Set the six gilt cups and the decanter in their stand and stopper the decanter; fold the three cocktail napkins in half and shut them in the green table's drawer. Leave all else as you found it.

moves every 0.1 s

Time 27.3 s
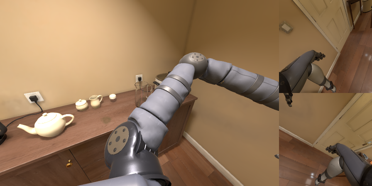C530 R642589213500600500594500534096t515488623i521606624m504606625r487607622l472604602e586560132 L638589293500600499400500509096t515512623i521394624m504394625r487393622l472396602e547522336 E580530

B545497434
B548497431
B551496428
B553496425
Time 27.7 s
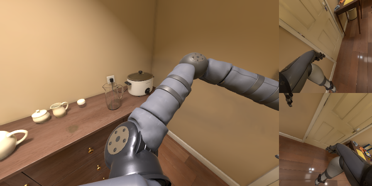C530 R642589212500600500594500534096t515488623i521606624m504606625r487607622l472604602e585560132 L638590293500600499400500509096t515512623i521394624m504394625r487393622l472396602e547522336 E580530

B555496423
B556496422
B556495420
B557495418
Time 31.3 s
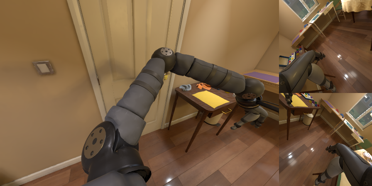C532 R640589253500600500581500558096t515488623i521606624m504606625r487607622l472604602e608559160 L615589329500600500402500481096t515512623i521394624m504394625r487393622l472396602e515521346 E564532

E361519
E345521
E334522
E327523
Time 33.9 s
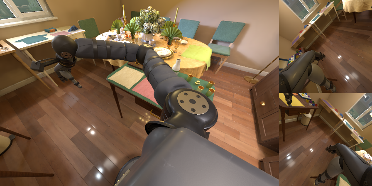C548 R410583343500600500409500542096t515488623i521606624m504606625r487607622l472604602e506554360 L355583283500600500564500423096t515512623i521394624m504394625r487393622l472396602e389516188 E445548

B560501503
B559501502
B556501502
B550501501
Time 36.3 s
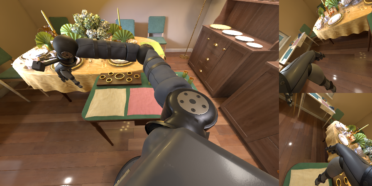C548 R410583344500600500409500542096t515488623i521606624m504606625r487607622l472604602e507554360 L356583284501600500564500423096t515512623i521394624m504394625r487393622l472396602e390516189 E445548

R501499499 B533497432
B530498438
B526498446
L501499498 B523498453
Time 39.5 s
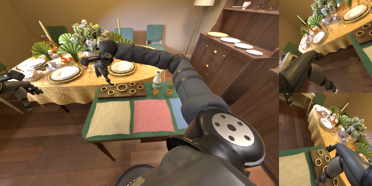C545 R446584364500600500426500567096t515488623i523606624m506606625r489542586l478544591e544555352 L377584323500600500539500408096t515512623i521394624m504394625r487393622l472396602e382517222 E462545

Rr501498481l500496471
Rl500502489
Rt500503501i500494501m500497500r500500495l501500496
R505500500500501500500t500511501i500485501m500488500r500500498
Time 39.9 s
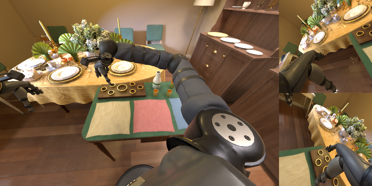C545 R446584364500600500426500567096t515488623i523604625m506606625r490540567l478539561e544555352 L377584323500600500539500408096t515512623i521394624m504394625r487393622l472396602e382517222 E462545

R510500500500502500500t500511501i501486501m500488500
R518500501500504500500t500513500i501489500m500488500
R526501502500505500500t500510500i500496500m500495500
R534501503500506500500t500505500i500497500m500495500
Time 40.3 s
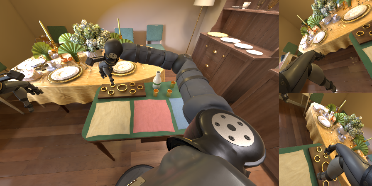C545 R454584364500600500430500571071t515504624i524588626m506591625r490540566l479539560e551555351 L377584323501600500539500408096t515512623i521394624m504394625r487393622l472396602e382517222 E462545

R541501503500508500500t500502500i500501500m500499500
R544501503500509500500t500507500i500497500m500497500r500500499l500500499
R545501502500509500500t500502500i500499500r500501500
R545501502499509500500t500506500i500497500m500496500r500500499
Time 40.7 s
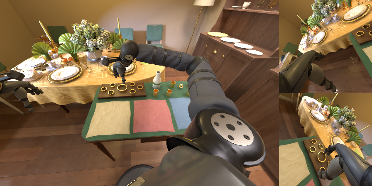C545 R473585366499600501439499580063t515509624i524586626m506589625r490540566l479539559e567555348 L377584323501600500539500408096t515512623i521394624m504394625r487393622l472396602e381517222 E462545

R545501503499509499500t500498500i500501500m500498500r500500501
R545502503500508499500
R545502503500508500500i500501500
R545501503500509500500
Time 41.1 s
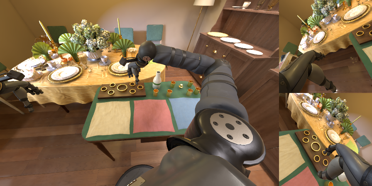C545 R493586367499600500450500587064t515508624i524587626m506587625r490540567l479539559e585555339 L377584323501600500539500408096t515512623i521394624m504394625r487393622l472396602e382517222 E462545

R545501503500509499500
R545501503499509499500r500500499
R545501503499509500500
R545501503500509500500
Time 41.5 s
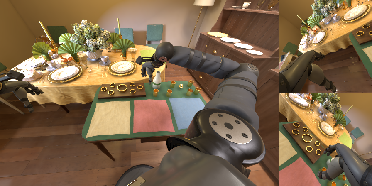C545 R513586368500600500463500593064t515508624i524587626m506587625r490540566l479539559e600554327 L377584323501600500539500408096t515512623i521394624m504394625r487393622l472396602e382517222 E462545

R545501502500509500500
R545501502500509500500
R545501503500509499500e523497466
R545502503500508499500e520500466
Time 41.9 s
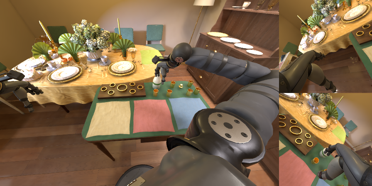C545 R533587370500600500477500597064t515508624i524587626m506587625r490540566l479539559e612552311 L377584323501600500539500408096t515512623i521394624m504394625r487393622l472396602e381517222 E462545

R545502503500509500500
R545501503500509500500
R545501503500509500500
R545502503500509500500
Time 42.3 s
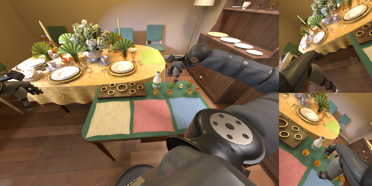C545 R554588371499600500490500599064t515508624i524587626m506587625r490540566l479539559e619551296 L377584323501600500539500408096t515512623i521394624m504394625r487393622l472396602e381517222 E462545

R545503504500509499500e508501473
R545505506500508499500
R544507509500508500500
R542510511500507500500
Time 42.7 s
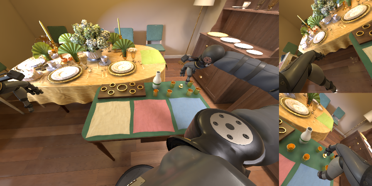C545 R574590374500600500503500600064t515508624i524587626m506587625r490540566l479539559e622550285 L377584323501600500539500408096t515512623i521394624m504394625r487393622l472396602e381517222 E462545

R541512512500506500500e502501489
R541514513500506500500e501504494
R540515514500506500500e501504496
R540515515500505499500
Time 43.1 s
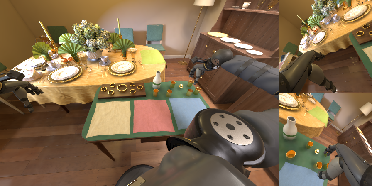C545 R592596379499600500512501599064t515508624i524587626m506587625r490540566l479539559e622551282 L377584323500600500539500408096t515512623i521394624m504394625r487393622l472396602e381517222 E462545

R540515514500505499500
R537515513501506500500
R534516512501506500500e499503506
R527515510500504499500e499504507
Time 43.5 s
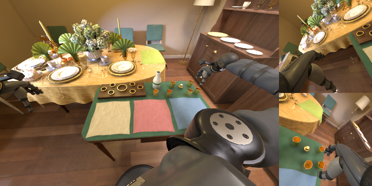C545 R609603386499600500520500598064t515508624i524587626m506587625r490540566l479539559e622551283 L377584323500600500539500408096t515512623i521394624m504394625r487393622l472396602e382517222 E462545

R520514508500503499500e499503506
R514516506e500503503
R510518503
R505519502
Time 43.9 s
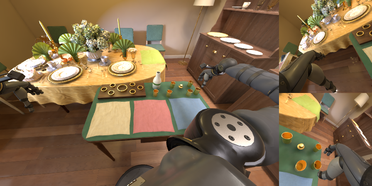C545 R616611388500600500523500597064t515508624i524587626m506587625r490540566l479539559e622554285 L377585323500600500539500408096t515512623i521394624m504394625r487393622l472396602e381517222 E462545

R501521500
R499518500
R500513499
R500506499
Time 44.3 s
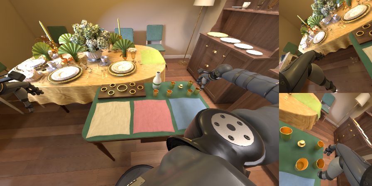C545 R616619388500600500523500597064t515508624i524587626m506587625r490540566l479539559e621554286 L377585323501600500539500408096t515512623i521394624m504394625r487393622l472396602e381517222 E462545

hold
R500500500
hold
hold
R500504500
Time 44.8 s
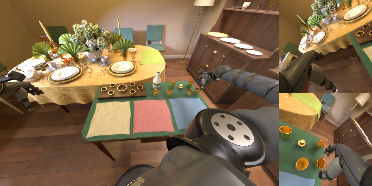C545 R616619388500600500523500597064t515508624i524587626m506587625r490540566l479539559e621554287 L377585323500600500539500408096t515512623i521394624m504394625r487393622l472396602e381517222 E462545

R501509500e500504501
R501515500e500505502
R501518500e500503503
R501517500e500501503
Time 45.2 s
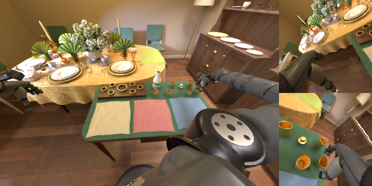C545 R617625388500600500523500597064t515508624i524587626m506587625r490540566l479539559e621554288 L377584323500600500539500408096t515512623i521394624m504394625r487393622l472396602e381516222 E462545

R500513500e500501503
R500507500
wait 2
Rt500503500i500497500m500497500
Rt500505500i500496500m500495500
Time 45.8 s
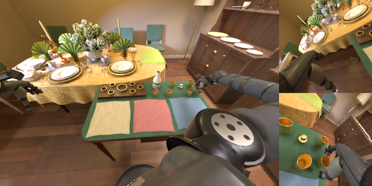C545 R617628388500600500523500597063t515508624i524586626m506586625r490540566l479539559e621554289 L377584323500600500539500408096t515512623i521394624m504394625r487393622l472396602e382516222 E462545

Ri500496500m500495500
Rt500504500i500496500m500495500
Rt500504500i500495500m500495500
Rt500504500i500495500m500495500
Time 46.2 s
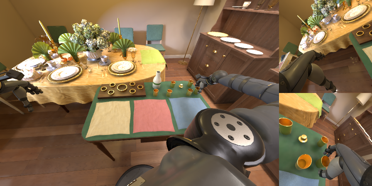C545 R617628388500600500523500597052t515513624i524581626m506579625r490540566l479539559e621554289 L377584323500600500539500408096t515512623i521394624m504394625r487393622l472396602e382516222 E462545

Rt500504500i500495500m500495500
Rt500504500i500495500m500495500
Rt500504500i500494500m500495500
Rt500504500i500494500m500495500
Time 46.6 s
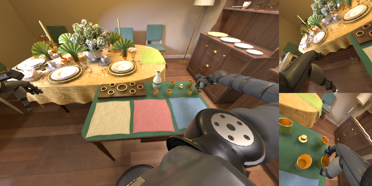C545 R617628388500600500523500597040t515518624i524574626m506573625r490540566l479539559e621554289 L377584323500600500539500408096t515512623i521394624m504394625r487393622l472396602e382516222 E462545

Rt500504500i500494500m500495500
Rt500504500i500494500m500495500
Rt499500500i500494500m500495500
Rt500506499i500497499m500498499
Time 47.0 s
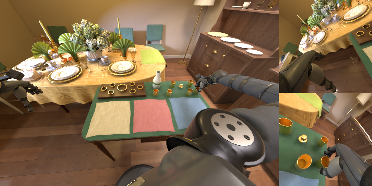C545 R617628388500600500523500597034t515520625i524568626m506568626r490540566l479539559e621554289 L377584323500600500539500408096t515512623i521394624m504394625r487393622l472396602e382516222 E462545

Rt501513497i499496498m500496498r500501498l500501498
Rt502521495i499494498m500494497r500500497l501500497
Rt502518496i499492498m500493497r500500497l501501497
Rt501517496i499490498m500491497r500500497l501501498
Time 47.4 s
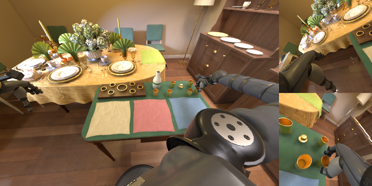C545 R617628388500600500523500597032t515522624i524569625m506569625r490540563l479539556e621554289 L377584323500600500539500408096t515512623i521394624m504394625r487393622l472396602e382516222 E462545

Rr500500497l501501498
Rr500500497l500500498
hold
Rr500501497l500500498
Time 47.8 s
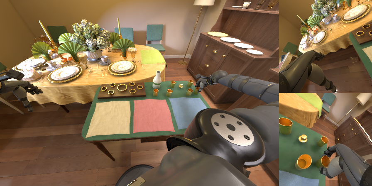C545 R617628388500600500523500597031t515522624i524568626m506568625r490540560l479540554e621554289 L377584323500600500539500408096t515512623i521394624m504394625r487393622l472396602e382516222 E462545

R500495500
R500489499
R500482499t502517496r500501498l500501498
R500475500
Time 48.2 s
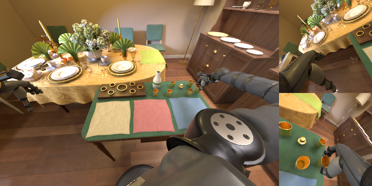C545 R617622388500600500523500597031t515522624i524568626m506568625r490541557l479541552e621553288 L377584323500600500539500408096t515512623i521394624m504394625r487393622l472396602e381516222 E462545

R499470500e502500492
R497468499r499501499
R492470498
R484474496500498500500
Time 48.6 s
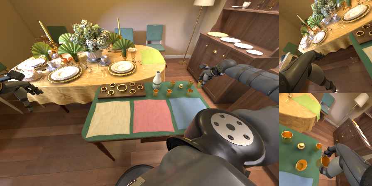C545 R614609388500600500523500597031t516522624i524568626m506568625r490542556l478541551e622553285 L377584323500600500539500408096t515512623i521394624m504394625r487393622l472396602e381517222 E462545

R472481495500495500500
R462489493500493501500e500499499
R457494492500493501500e500500500
R456496492500493500500e500502502
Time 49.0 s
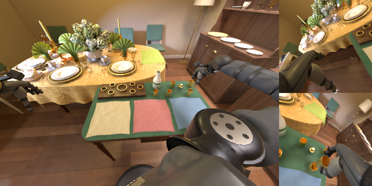C545 R597604385500600500513500599031t516522624i524568626m506568625r490542556l478541551e622552284 L377584323500600500539500408096t515512623i521394624m504394625r487393622l472396602e382517222 E462545

R455497492500492500500
R455498491500492500500
R455498492500493500500
R455498492500493501500e497502513
